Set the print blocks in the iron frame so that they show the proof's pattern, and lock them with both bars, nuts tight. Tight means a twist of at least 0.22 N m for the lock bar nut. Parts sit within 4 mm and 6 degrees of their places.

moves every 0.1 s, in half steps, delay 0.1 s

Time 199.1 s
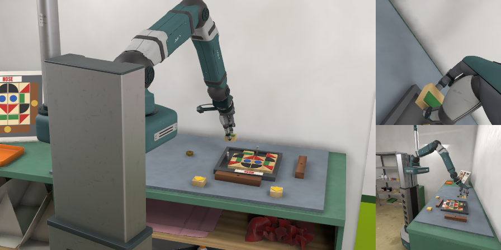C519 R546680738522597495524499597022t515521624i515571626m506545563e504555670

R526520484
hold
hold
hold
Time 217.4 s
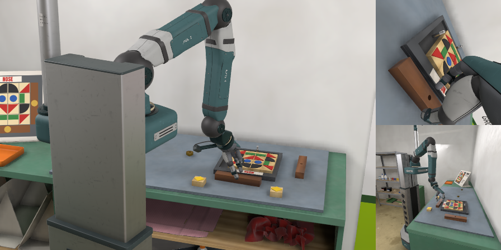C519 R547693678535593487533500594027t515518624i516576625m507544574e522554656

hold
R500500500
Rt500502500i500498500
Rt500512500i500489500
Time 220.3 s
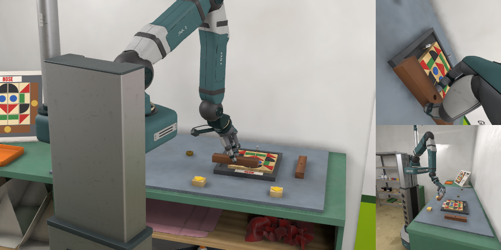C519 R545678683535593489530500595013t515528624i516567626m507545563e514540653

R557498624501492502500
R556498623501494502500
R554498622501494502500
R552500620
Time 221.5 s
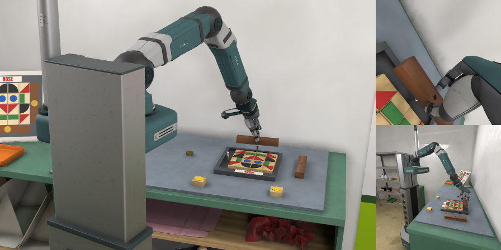C519 R569680734534594492522501598013t515528624i516567626m507545563e515561665

hold
R503504498504506502500
R505508497508510505500
R505512497505508504500
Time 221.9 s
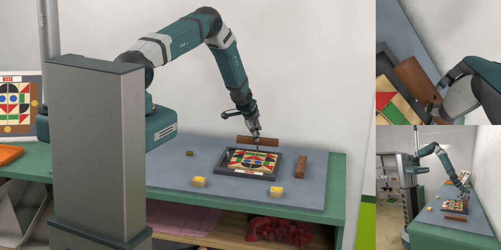C519 R569681734533594493524499597013t515528624i516567626m507545563e515562665

R502512499
R500512500
R500510500
R500506500
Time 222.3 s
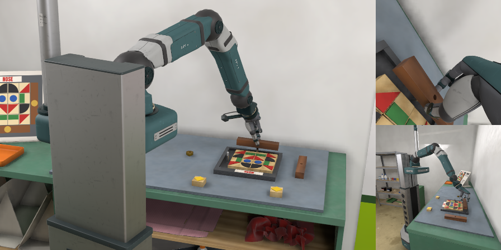C519 R570684734531595493526498596013t515528624i516567626m507545563e515564666

hold
R500500500
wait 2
R500506500
R500514500
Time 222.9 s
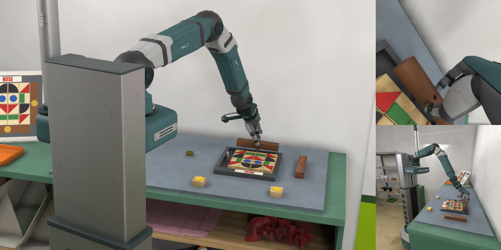C519 R570684734532595493526498596013t515528624i516567626m507545563e516565666

R500522500
R500522500
R500522500
R500518500t501512497i501488497
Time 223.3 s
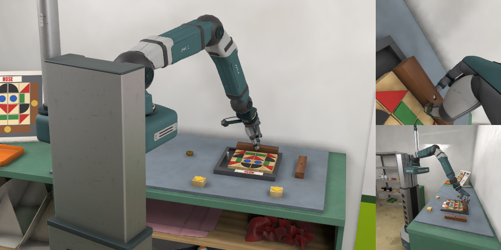C519 R570689734531595493526498596013t515528624i516567626m507545563e516568666

R500510500t500504499i500496499
Rt500499500i500501500
Rt500497500i500503500
Rt501494500i501505500
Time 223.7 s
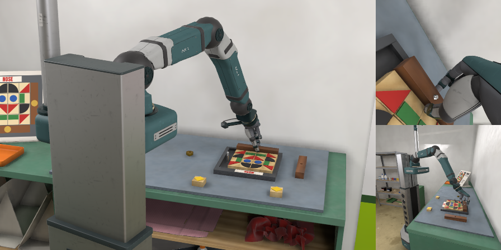C519 R570690734532595493526498596015t515527624i515569626m507545563e516570667

Rt500492500i500506500m500499505
Rt501491501i500503500m500498507
Rt501492501m500498508
Rt502493501m499500506
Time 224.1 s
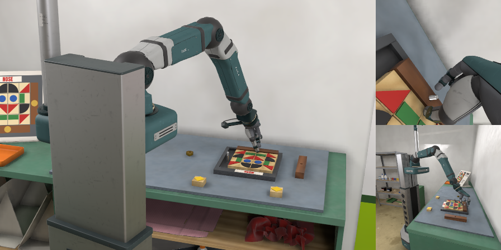C519 R570690734532595493526498596021t514522624i515574626m507543569e516570667

hold
Rm500501502
Rt502495500
Rm500500501
R496500498t502496500
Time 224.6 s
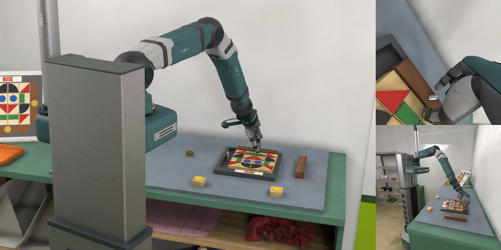C519 R570690734532595493526498596025t514519624i515574626m506544573e516570667

R495474499
R483448503t502495501i500502500
R445448513501494502500t500499500
R400472521500488504500t499502500
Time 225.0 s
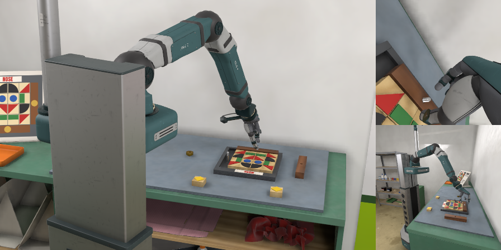C519 R568683735531595494526498597030t516514625i515575626m506543574e515565666

R377490529500484504500
R370498533500482504500
R366500530500480504500
R366502530500480504500
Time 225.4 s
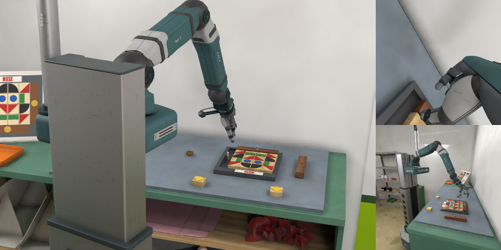C519 R542681740529596498514498599028t515517624i515576626m506543574e505557670

R366502530500480504500
R367502532499480505500
R367502532499480505500
R366502530499480505500
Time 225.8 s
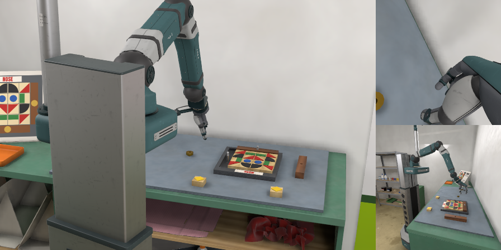C519 R516681747527596502500498600028t515517624i515576626m506543574e492554675

R363500530500480504500
R364500531500480504500
R364500531499480505500
R364502531498480504500
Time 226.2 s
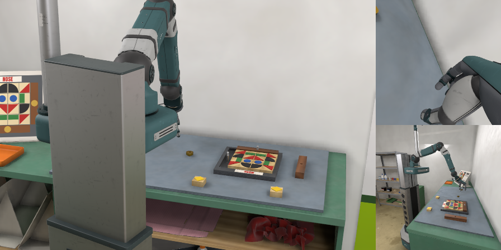C519 R488682753523597505486498599028t515517624i515576626m506543574e479554678

R364502531498480504500
R363502530499480503500
R368500529500482504500
R373500526499482503500
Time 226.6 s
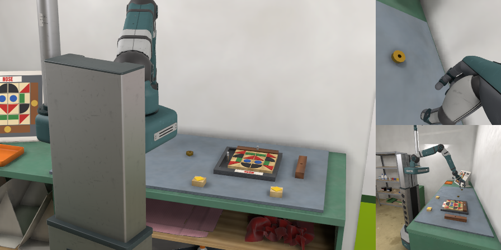C519 R461682759520598507471499596028t515517624i515576626m506543574e465556681

R388500524498484504500
R405500521499488503500
R443500511
R478500502501498502500
